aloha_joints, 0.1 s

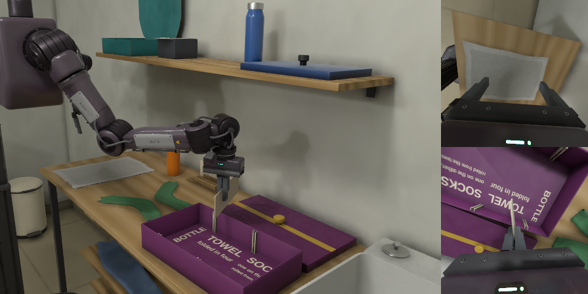R joints 25 18 61 75 -47 -107 -46, 396 -604 142, 0 1 -100, -50 87 1, 2. L joints 71 70 -87 133 -78 -23 66, 354 239 193, 18 0 -98, 98 9 18, 110. Torso joints 843. Base. Camera -307 -1423 607, 62 73 -28, 77 -64 2
[1.245, 1.225, -1.513, 2.330, -1.369, -0.409, 1.146, 1.00, 0.428, 0.307, 1.063, 1.305, -0.822, -1.873, -0.796, 0.02, 0.843, 0.000, 0.000, 0.000]

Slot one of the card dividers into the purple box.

[1.245, 1.224, -1.513, 2.329, -1.370, -0.409, 1.147, 1.00, 0.395, 0.427, 1.102, 1.205, -0.749, -1.815, -0.746, 0.00, 0.843, 0.000, 0.000, 0.000]
